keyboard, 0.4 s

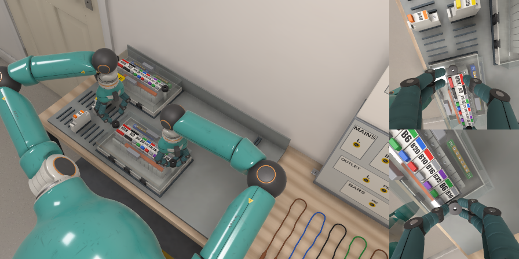R -14 1030 633, 0 100 1, 93 0 37, 14, tips 0 -16 144, 12 14 146, -12 15 146. L -212 984 786, 0 100 -1, 80 1 59, 32, tips 0 25 145, 12 -24 147, -12 -24 146. Base. Camera 1126, 4 80 60, 100 -6 0

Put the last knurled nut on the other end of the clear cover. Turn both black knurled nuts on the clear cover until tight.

R> r1 s1 q12 z10 thumb 0 -18 5 index 0 16 4 middle 0 15 4 L> x1
